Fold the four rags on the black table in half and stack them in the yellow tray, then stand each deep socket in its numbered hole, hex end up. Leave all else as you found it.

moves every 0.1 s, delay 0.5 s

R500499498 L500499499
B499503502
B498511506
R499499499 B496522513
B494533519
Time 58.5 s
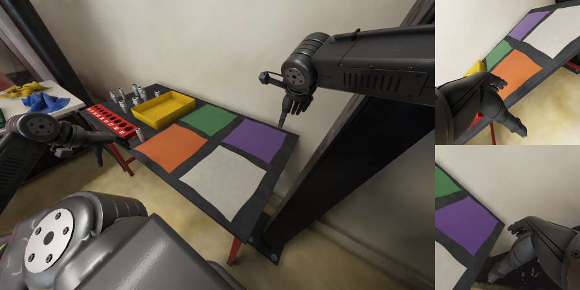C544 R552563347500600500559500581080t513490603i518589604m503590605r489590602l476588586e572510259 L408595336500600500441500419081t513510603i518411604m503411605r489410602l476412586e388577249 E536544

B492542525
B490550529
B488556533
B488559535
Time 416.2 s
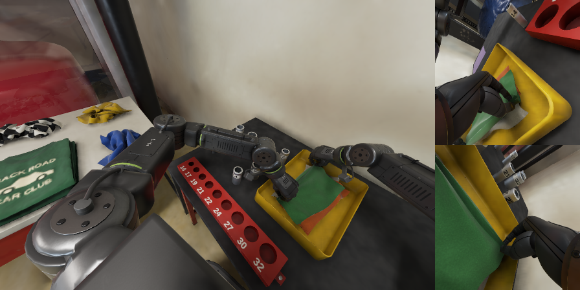C544 R599617344526594522437500578000t513535604i514548605m506538554r492536549l482534544e607563245 L555621311520597516437501578000t511469604i514456604m506462553r491464547l482465542e461571338 E536544

Rt500502499i500495499m500499501r500499500l501500501 Lt503489496i502510496r500500501l500500501
Rt500498500i500499500m500498503r500498502l501499502 Lt502495498i500503498m499500503r500501503
Rt500494500i500503500m499499506r500499503l501499505 Lt501502500i499496500m500503506r500502506l501501504
Rt500493501i499504501m499500504r500499506l500499503 Lt501504501i498493501m500501505r500502507l501502506
Ri499504501m500500503 Lt502505501i499493501m500501506
Rm500500502l500500501 Lt501504501r500500503
Rt500494500i500505500 Lt500506500i499494500m500500504
Ri500505500m500500502l500500501 Lt500505500l500500501
Rl500500501 Li500496500
Rl500500501
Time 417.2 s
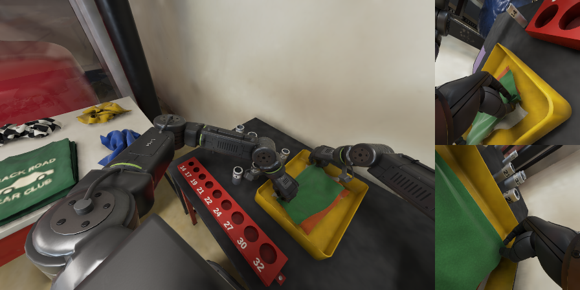C544 R599617344526594522437500578001t513529604i513550605m505536559r492534553l482533548e607563245 L555621311520597516437501578001t512471604i513451605m506464558r491466553l482467547e461571338 E536544

hold
hold
Rt500495500i500505500 Lt500505500i500495500
Ri500506500
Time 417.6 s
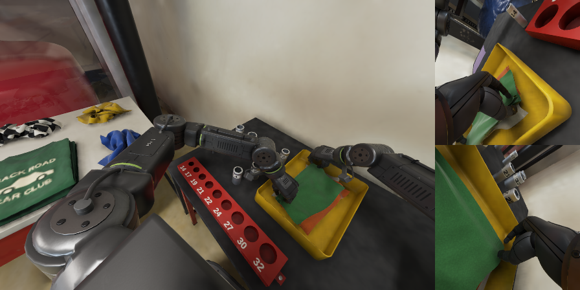C544 R599617344526594522437500578009t513523604i513555606m505536562r492534555l482533549e607563245 L555621311520597516437501578010t513477604i513445605m506464563r491466555l482467549e461571338 E536544

Rt500495500
hold
Lt500501500
hold
Rt500499500 Lt500502500i500499500
hold
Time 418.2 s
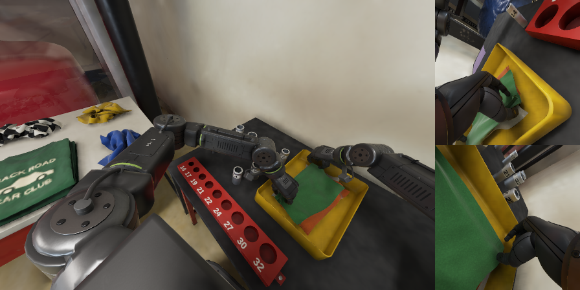C544 R599617344526594522437500578017t512519604i513561606m505536562r492534555l482533550e607563245 L555621311520597516437501578017t513481604i513440605m506464563r491466555l482467550e461571338 E536544

Lt500501500
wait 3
R500497499 L499497499
R499494498 L499494499
R499489498 L499488499
R499485498 L499484499
R500480498 L500479499
R501477498500500499500 L500476499
R501474498 L502474498501501500500
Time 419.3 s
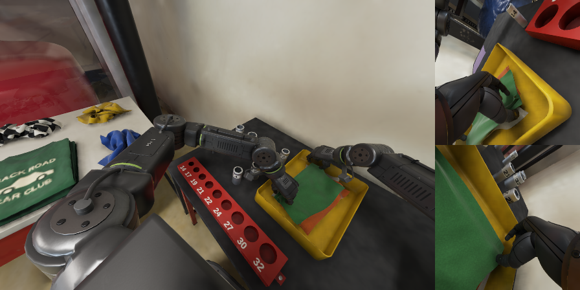C544 R599617344526594522437500578020t512516604i513562606m505536562r492534555l482533550e607563245 L555621310520597516437501578021t512484604i513438605m506464563r491466555l482467550e461571338 E536544

R502474497t500499500i499502499 L503473496t500501500i500498500
R504474496e502487500 L504473495
R505474495t500498500i500502500e503485498 L505473495t500502500i500498500
R507475495 L506473494e510486501
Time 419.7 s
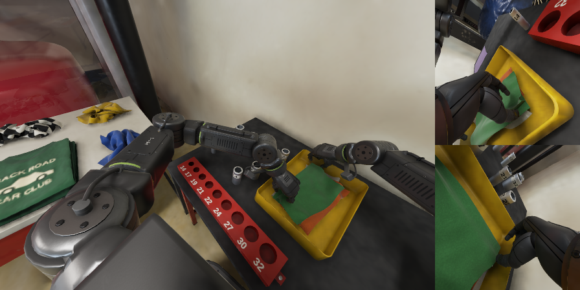C544 R599614344526594522437500578020t512516604i513562606m505536562r492534555l482533550e607561244 L555617310520597516437501578021t512484604i513438605m506464563r491466555l482467550e461569338 E536544

R507475495t500498500i500501500 L507475493t500502500i500499500e510486501
R508477495i500501500 L508476493
R507480494t500498500 L507480494i500499500
R506484495i500501500 L506484495
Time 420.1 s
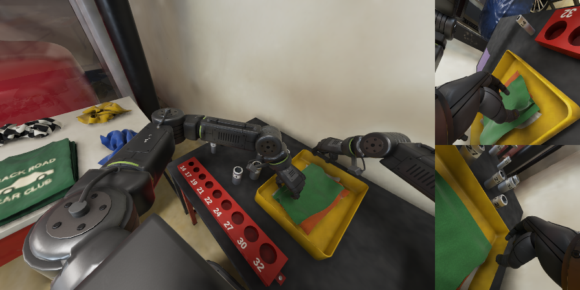C544 R600606344527594522437500578021t512516604i512563605m505536562r492534555l482533550e608557243 L556609310520597516438500578022t512484604i513437605m506464563r491466555l482467550e462565339 E536544

R504487496 L505488496
L503492497
R501496498
R500498499
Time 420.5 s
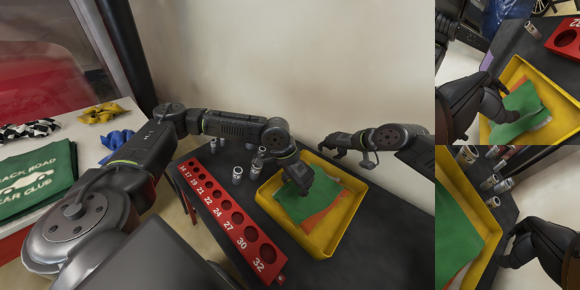C544 R602599342527594522437500578023t512514604i513565605m505536562r492534555l482533550e609552242 L558601308520597516438500578024t512486604i513435605m506464563r491466555l482467550e465561339 E536544

hold
hold
hold
B499498500
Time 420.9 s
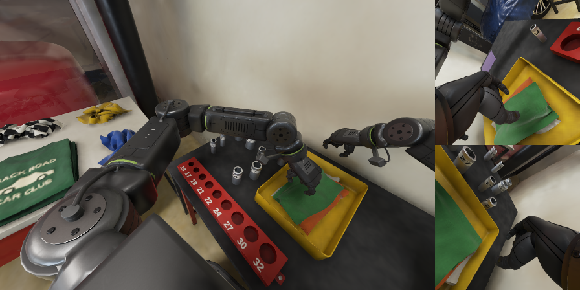C544 R604594341527594522437500578025t512513604i513565605m505536562r492534555l482533550e610551241 L560597307520597516438500578025t512486604i513435605m506464563r491466555l482467550e467559339 E536544

B498491500
B495482500
B492471500
B490462500
B488453500
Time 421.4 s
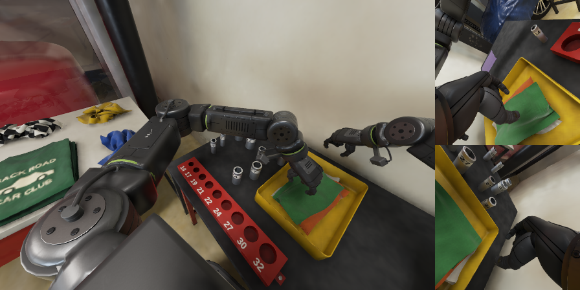C544 R604594341527594522437500578025t512513604i513566605m505536562r492534555l482533550e610551241 L560596307520597516438500578025t512486604i513435605m506464563r491466555l482467550e467559339 E536544

B486446500
B484440500
B482436501
B481432501
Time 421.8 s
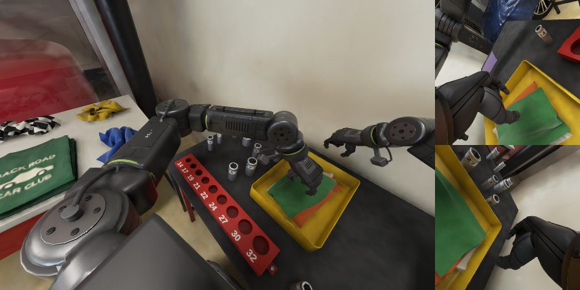C544 R605594341527594521437500578025t512513604i513566605m505536562r492534555l482533550e609551241 L560596306520597516438500578025t512486604i513435605m506464563r491466555l482467550e467559340 E536544

B481430500
B482430500
B482431500
B482434500
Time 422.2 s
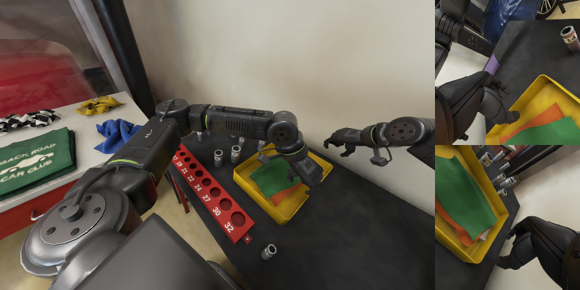C544 R604594341527594521437500578025t512513604i513566605m505536562r492534555l482533550e610551240 L560596307520597516438500578025t512486604i513435605m506464563r491466555l482467550e468559339 E536544

B483438500
B485444500
B487451500
B489459500
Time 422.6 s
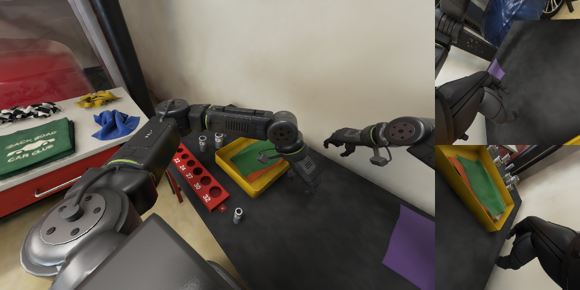C544 R604594341527594522437500578025t512513604i513566605m505536562r492534555l482533550e607551244 L560596307520597516438500578025t512486604i513435605m506464563r491466555l482467550e465559342 E536544

B491468500
B494477500
B497488500
hold
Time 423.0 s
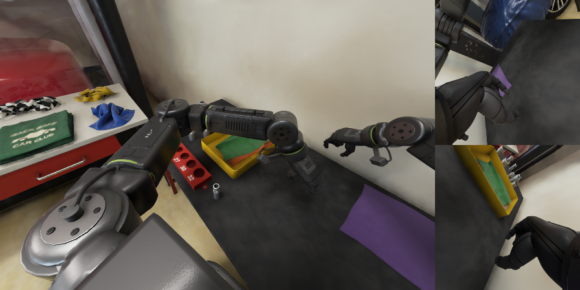C544 R604594342527594522437500578025t512513604i513566605m505536562r492534555l482533550e608551244 L560596307520597517438500578025t512486604i513435605m506464563r491466555l482467550e465559342 E536544

hold
hold
hold
hold
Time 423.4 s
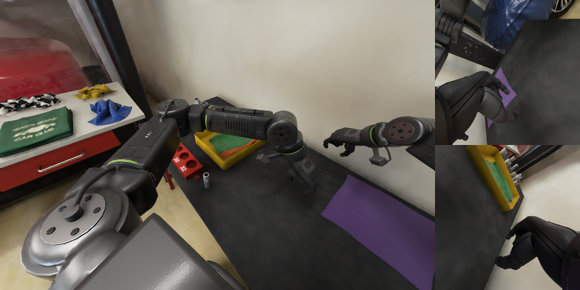C544 R604594342527594522437500578025t512513604i513566605m505536562r492534555l482533550e609551242 L559596307520597516438500578025t512486604i513435605m506464563r491466555l482467550e467559340 E536544

R503500496 L504500497
R507502495 L507502495t501501500i500499500
R513504491 L514504491
R519506487i500501500 L520505487t500501500
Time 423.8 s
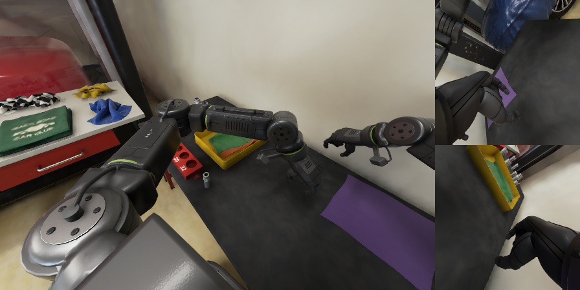C544 R604594341527594522437500578025t512513604i513566605m505536562r492534555l482533550e610551241 L560597307520597516438500578025t512486604i513435605m506464563r491466555l482467550e468559339 E536544

R526507483 L526507483
R530508481t500499500 L531508480t500501500i500499500
R533509480i500501500 L534508479
R534510479 L535509478t500501500i500499500
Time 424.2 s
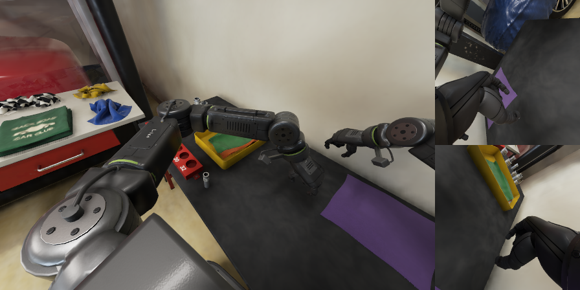C544 R606594341527594522437500578025t512513604i513566605m505536562r492534555l482533550e610551240 L561597306520597516438500578025t513487604i513434605m506464563r491466555l482467550e468559339 E536544

R535510478t501499500 L535509478e539501486
R534510478i500501500 L535509478t500501500i500499500e539502484
R534510478 L535509478
R534510479t500499500i500501500 L535509478t500501500i500499500
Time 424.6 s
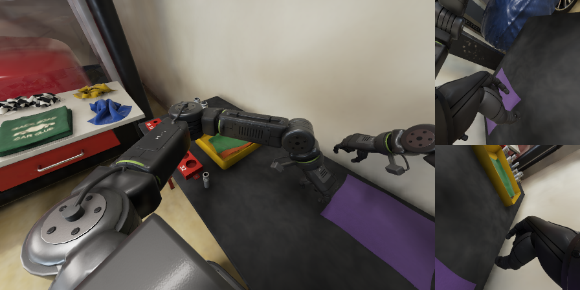C544 R613597336527594522437500578026t512512604i513566605m505536562r492534555l482533550e612553236 L569599302520597516438500578026t513488604i513434605m506464563r491466555l482467550e476560338 E536544

R534511479500500500500e503505492 L535509478t500501500
R534510479t500498500i500502500 L535509478t500502500i500498500
R533510479 L534510479500499499500i500499500
R532511480i500501500 L533511479
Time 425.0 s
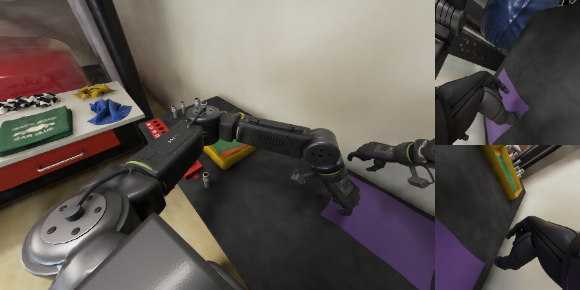C544 R625600330527594522437500578027t513512604i512567605m505536562r492534555l482533550e615556231 L581602295520597516438500578028t513488604i513433605m506464563r491466555l482467550e488561334 E536544

R531514481 L532513480
R530518482 L531515481
R529522482 L530519483
R527525484 L528522485
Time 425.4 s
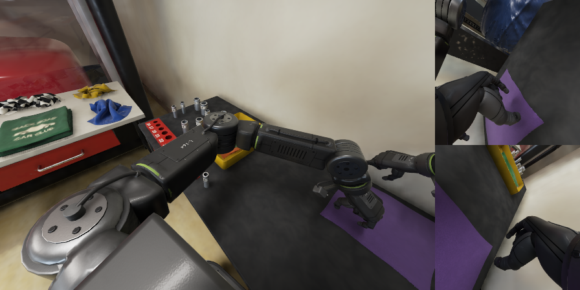C544 R636604323526594522437500578029t513510604i512569605m505536562r492534555l482533550e616558228 L592605288520597516438500578030t513490604i513431605m506464563r491466555l482467550e500562328 E536544

R523526486 L523523487e523511473
R519524490 L519522490e518510476
R513521492 L514519493
R509515494 L509515495
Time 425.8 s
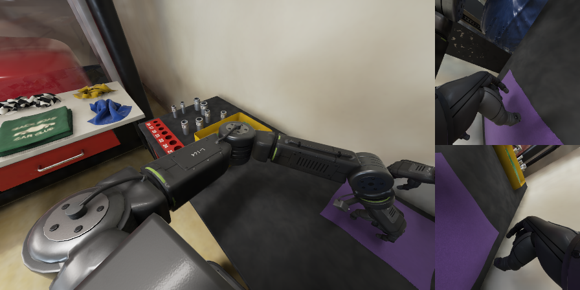C544 R646609318526594522437499578030t513510604i512569605m505536562r492534555l482533550e616561226 L602610282520597516437500578030t513490604i513431605m506464563r491466555l482467550e510565320 E536544

R504510496 L505509497
hold
hold
hold
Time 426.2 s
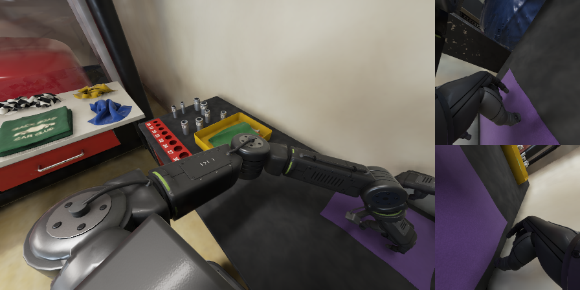C544 R653617314526594522437499578030t513510604i512569605m505536562r492534555l482533550e615565228 L610617279520597516437500578030t513490604i513431605m506464563r491466555l482467550e517568311 E536544

hold
hold
hold
R497498500 L498499500
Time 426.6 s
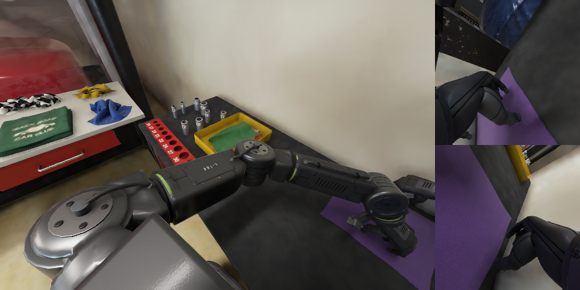C544 R656620313526594522437500578030t513510604i512569605m505536562r492534555l482533550e613567231 L612620278520597516437500578030t513490604i513431605m506464563r491466555l482467550e519570308 E536544

hold
hold
L498499500
hold
L498499500
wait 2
R498499499 L498500500
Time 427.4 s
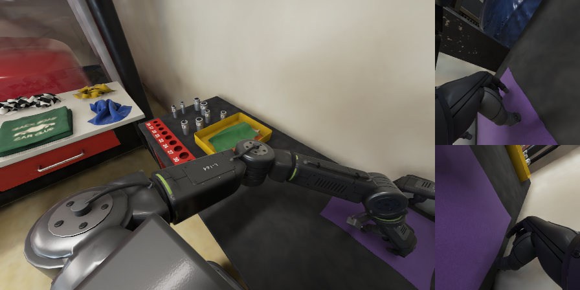C544 R655620313527594522437500578030t513510604i512569605m505536562r492534555l482533550e613567231 L612620278520597516437500578030t513490604i513431605m506464563r491466555l482467550e519570308 E536544

R498501499 L498502500
R498503499 L498504500
R497505500 L498505500
R497506500 L498507499
R497508500 L497508499
R498508499 L497508499
R498507499 L498508500
R498505499 L498506500
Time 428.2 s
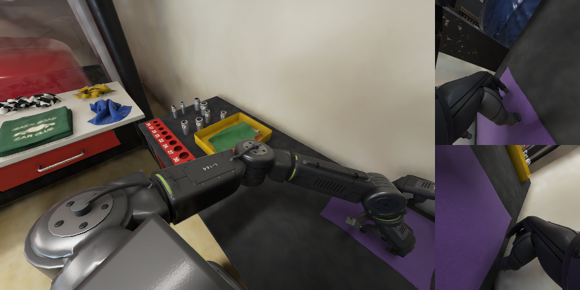C544 R655621313527594522437500578030t513510604i512569605m505536562r492534555l482533550e613568231 L612621278520597516437500578030t513490604i513431605m506464563r491466555l482467550e519571308 E536544

R498503499 L498505500
R498502499 L498502499
hold
hold
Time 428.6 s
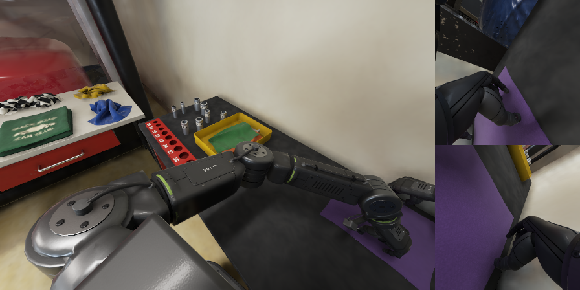C544 R655623313526594522437500578030t513510604i512569605m505536562r492534555l482533550e613569232 L612623278520597516437500578030t513490604i513431605m506464563r491466555l482467550e518572308 E536544

hold
hold
R498500500 L499500500
R498501500 L499501500
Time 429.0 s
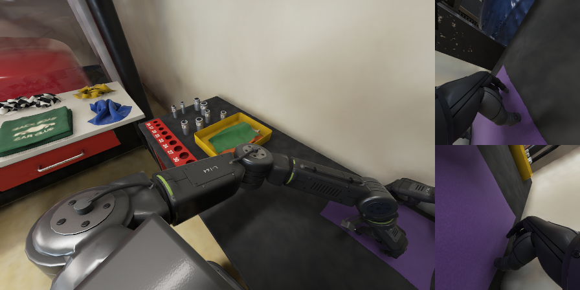C544 R655625313526594522437500578030t513510604i512569605m505536562r492534555l482533550e612570232 L612625278520597516437500578030t513490604i513431605m506464563r491466555l482467550e518573307 E536544

R498502500 L499502500
R499502500 L499503500
R499502500 L499503500
R499502500 L499503500
R499502499 L499503501
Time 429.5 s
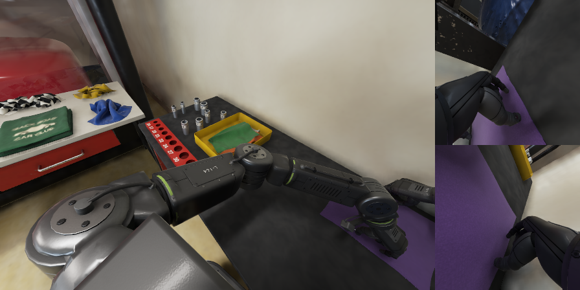C544 R655626313526594522437500578030t513510604i512569605m505536562r492534555l482533550e612570233 L612625278520597516437500578030t513490604i513431605m506464563r491466555l482467550e518573307 E536544

R499503500
L500502501
Li500499501
hold
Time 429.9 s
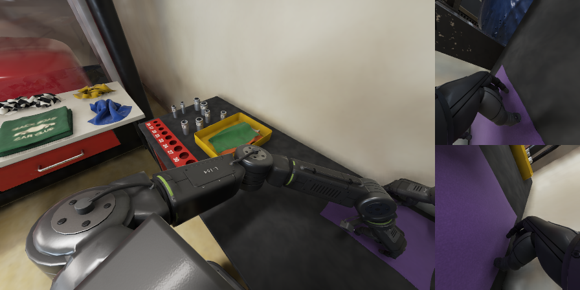C544 R656626313526594522437500578030t513510604i512569605m505536562r492534555l482533550e611570234 L612626278520597516437500578031t512491604i513431605m506464563r491466555l482467550e519574307 E536544

hold
R499503499500500501500 Lt501500501
hold
hold
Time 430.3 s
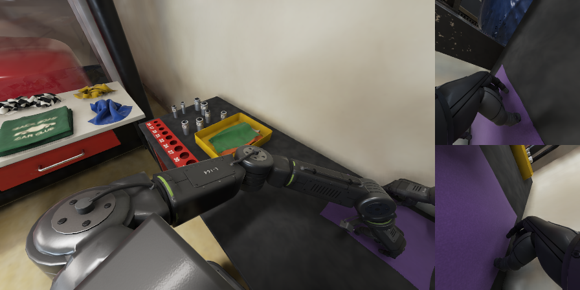C544 R656627314527594522437500578030t513509604i512569605m505536562r492534555l482533550e611571236 L613627278520597516437500578031t512490604i512431605m506464563r491466555l482467550e519574307 E536544

hold
Rt500502500i500499500 Lt500499500i500500499
Rt501508500i501493500 Lt500496499i500505499m500500499
Rt501513499i501487499m500500498r500500498l500500498 L499502501t501490499i501511499m500500497r500500498l500500498
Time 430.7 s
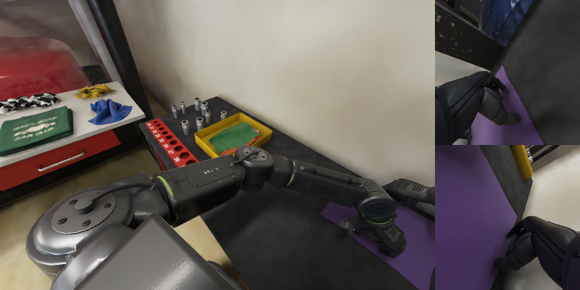C544 R656627314527594522437500578030t513509604i512569605m505536562r492534555l482533550e611571236 L613626278521597516437501578030t512491605i512432606m506464563r491466555l482467550e519575307 E536544

Rt501517498i502484498m500500497l501500498 Lt501484498i502516498l501500498
R499502500t501517498i502485498r500500497 Lt501483498i502515498m500500497r500500497
Rm500500497l501501498 Li501513498m500500497l501499498
R499502499t502508499i501493499l500500499 L499502500i500507499l500500499
Rt501503500i500497500m500500499 Lt501497500i500501500m499500500
Rt501497501i500503501m500500502r500500502l500500501 Lt501502500i500493501m500500502r500500502l500500501
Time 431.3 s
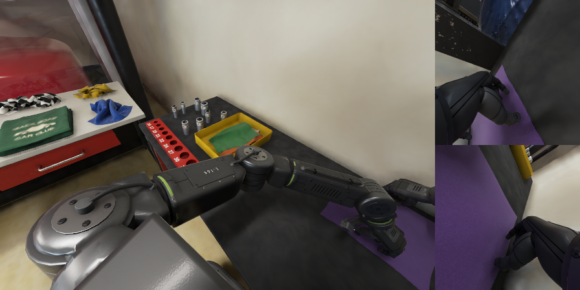C544 R656627314526594521437500578026t512512604i512564605m505536561r492534554l482533549e611571237 L613626278520597517437500578026t512488604i512435605m506464561r491466554l482467549e519574307 E536544

Rt500493501i499507501m500500504r500500503l500499502 Lt500506501i499489502m500500504r500501502
Rt501492501i500507501l500499502 Lt501506501i499489502m500500504r500500502l500500501
Rt500492501i499508501l500499502 Lt501507501i499489502m500500502r500500502l500500501
Rt501492501i500509501m500501501 Lt501507501i499488501m500500501l500500501
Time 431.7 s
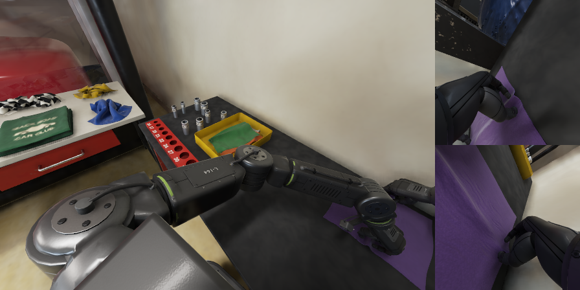C544 R656627314526594522437499578011t512522603i513556604m505536558r492534552l482534547e611571236 L612626278520597516437500578010t512479604i513448604m506464558r491466552l482467547e519574307 E536544

Rt501492501i500510501 Lt501507501i499488501l500500501
Rt501492501i500510501 Li499488501l500500501
Rt501492501 Lt502507500i500490500
R498503500t501494501i499506501 Lt502504500i500494500
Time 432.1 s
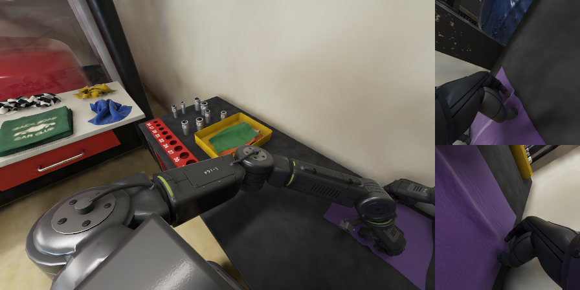C544 R656627314526594522437499578014t512520604i513558605m505536561r492534555l482532549e611571237 L612626278520597516437500578015t512481604i513443605m505464562r491467554l482467548e519574307 E536544

Rt502495501
Rt501498500i500502500 Lt501496500i500503500
R499503499t501507499i501493499m500500499l500501500 Lt501490499i501510499m500500498r500500498l501500499
Rt502513498i502487498m500500497r500500497l501501498 L500503500t502484497i502516497m500500497l501500498
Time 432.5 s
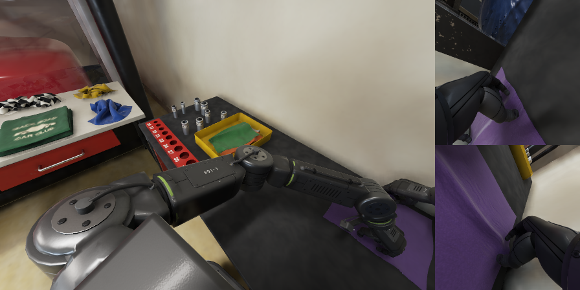C544 R656627314526594522437499578019t512517604i513561605m505537562r492534555l482532549e611571237 L612626278520597516437500578020t512483604i512437605m506464562r491466555l482467549e519574307 E536544

Rt502516497i502484497 Lr500500497
R498502499t502515497i502484496m500500497 Lt502487497i502513498m500500497l501500498
R499502498t501509498i502486497m500500497r500500498l500500498 L499502500t502491498m500500497r500500498l500500498
R499502498r500500498l500500498 Lt501491498i500506499r500500498
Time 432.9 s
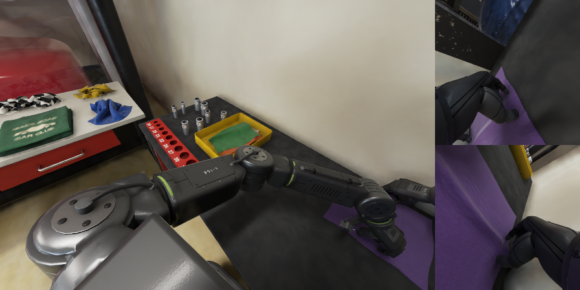C544 R656627314526594522437499578022t512516604i512563606m506537562r492534555l482532549e611571237 L612626278521596516437500578022t512484604i512434605m506464562r491466555l482467549e519574307 E536544

R499502498t500502500m500500497r500500498 Lt501495499m500500497r500500498l500500498
R499503498t499499501i500496500r500500498l500500498 Lt500500501i500502500r500500498
Rt499496501i500498500m500500498r499500498 Lt500502502i500500501m500500498r500500498l500499498
Rt499496502i500499501r499501499l500501499 L499502501t500503502i500499501m500499499r500499498
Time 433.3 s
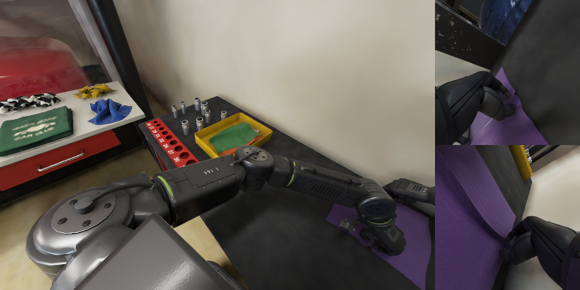C544 R656627314526594522437499578002t514530602i513553604m506537558r492534552l483533547e610571237 L613627278520597516437500578003t512471602i514448603m506464558r491466553l483467547e519574306 E536544

Rm500500501l500501500 L499503501t500503501i500499501m500499500r500499499l500499500
Rt500497501i500500501m500500502r500501501l500500501 Lt500503501m500499502r500499501l500500501
Rt500498501m500500503r500500502l500500502 Lt500504501i500498501m500500503r500499502l501501502
Lm500500502r500500501l500500501
